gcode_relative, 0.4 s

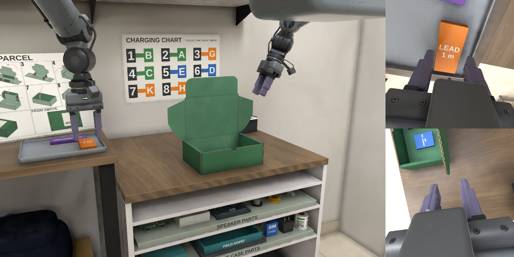R 504 -273 233, 4 47 -88, 99 -11 -1, 35. L 453 403 170, 0 0 -100, -7 -100 0, 51. Base. Camera -471 575 414, 84 -47 -25, -49 -87 -1

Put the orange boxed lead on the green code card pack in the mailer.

T2 G91 G1 X1.0 Y0.4 Z-20.7 A0.0 B-0.1 C-0.5 S51.0
